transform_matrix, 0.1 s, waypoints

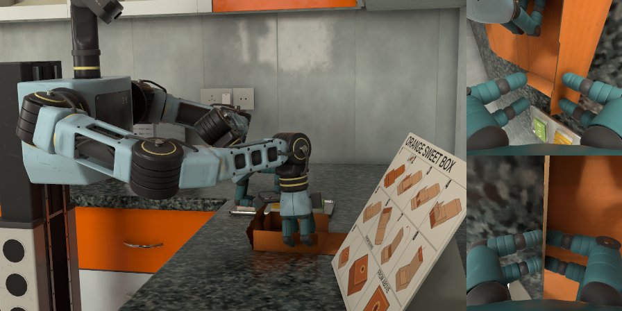R 563 -80 866, 11 0 -99, 1 100 0, 0, tips 19 -6 106, 19 5 107, -19 4 107, -19 -7 106. L 484 33 945, 63 0 -78, -78 -1 -63, 37, tips 19 27 111, 19 -26 111, -19 -27 111, -19 26 111. Base. Camera 723 -1338 1283, -23 96 -16, 97 23 -2
right matrix: -0.994 0.012 0.108 0.563 0.012 1.000 -0.001 -0.080 -0.108 0.001 -0.994 0.866; gripper: 0.000; thumb: 0.019 -0.006 0.106; index: 0.019 0.005 0.107; middle: -0.019 0.004 0.107; ring: -0.019 -0.007 0.106
left matrix: 0.005 -0.777 0.629 0.484 -1.000 -0.008 -0.001 0.033 0.006 -0.629 -0.778 0.945; gripper: 0.037; thumb: 0.019 0.027 0.111; index: 0.019 -0.026 0.111; middle: -0.019 -0.027 0.111; ring: -0.019 0.026 0.111
base: 0.000 0.000 0.000

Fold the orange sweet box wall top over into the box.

right matrix: -0.995 0.007 0.101 0.564 0.007 1.000 -0.003 -0.081 -0.101 -0.002 -0.995 0.863; thumb: 0.019 0.003 0.099; index: 0.019 -0.012 0.091; middle: -0.019 -0.012 0.090; ring: -0.019 0.009 0.092
left matrix: 0.007 -0.786 0.618 0.402 -1.000 -0.010 -0.001 0.034 0.007 -0.618 -0.786 0.935; gripper: 0.036; thumb: 0.019 0.026 0.110; index: 0.019 -0.027 0.111; middle: -0.019 -0.026 0.110; ring: -0.019 0.027 0.111
base: 0.000 0.000 -0.001
